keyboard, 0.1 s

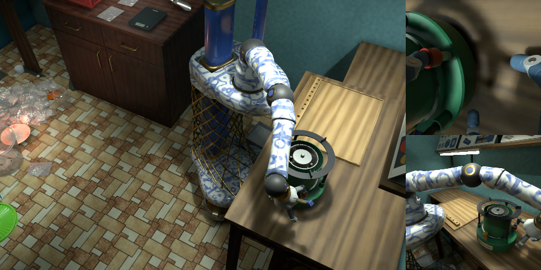R 329 1258 722, 39 89 25, -73 46 -50, 105, tips 0 -66 146, 50 29 147, -50 29 147. Base. Camera 1340, 0 76 65, 100 0 0

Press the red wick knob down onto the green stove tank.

> d1 r6 w1 x14 thumb 0 1 -1
